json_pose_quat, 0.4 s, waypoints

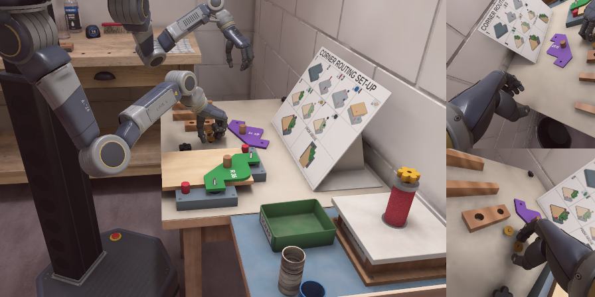R 359 163 19, 0 -1 -100, 55 83 0, 37, tips 15 21 124, 24 73 125, 6 73 125, -10 40 66, -21 39 60. L 345 505 152, 0 0 -100, -95 32 -1, 37, tips 15 -21 124, 21 -73 125, 4 -73 125, -13 -73 122, -28 -75 109. Base. Camera 707 -834 572, -26 83 -49, 95 30 2
{"right": {"position": [0.359, 0.163, 0.019], "rotation": [0.002, 0.290, 0.957, -0.002], "gripper": 0.037, "thumb": [0.015, 0.021, 0.124], "index": [0.024, 0.073, 0.125], "middle": [0.006, 0.073, 0.125], "ring": [-0.010, 0.040, 0.066], "little": [-0.021, 0.039, 0.060]}, "left": {"position": [0.345, 0.505, 0.152], "rotation": [0.001, -0.583, 0.812, -0.002], "gripper": 0.037, "thumb": [0.015, -0.021, 0.124], "index": [0.021, -0.073, 0.125], "middle": [0.004, -0.073, 0.125], "ring": [-0.013, -0.073, 0.122], "little": [-0.028, -0.075, 0.109]}, "base": [0.000, 0.000, 0.000]}

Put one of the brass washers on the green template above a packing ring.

{"right": {"rotation": [0.001, 0.285, 0.959, -0.003], "gripper": 0.022, "thumb": [0.015, 0.028, 0.124], "index": [0.024, 0.064, 0.125], "middle": [0.006, 0.064, 0.125], "little": [-0.021, 0.039, 0.059]}}
